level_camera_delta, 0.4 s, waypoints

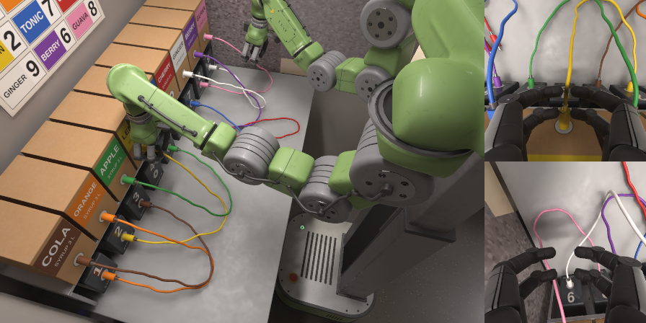R 14 719 955, -13 99 7, -45 0 -89, 24, tips 18 -20 131, 18 20 131, -18 20 131, -18 -20 131. L -267 678 500, -2 100 0, -25 0 -97, 9, tips 19 14 130, 18 -11 129, -18 -16 130, -18 16 130. Base. Camera 1721, -3 83 56, 100 4 0

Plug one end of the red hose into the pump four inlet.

R501500500500500500501i500500500m500500500r500500500 L568481497503494501516t500506501i500490502m500495500r500505501 B500500500
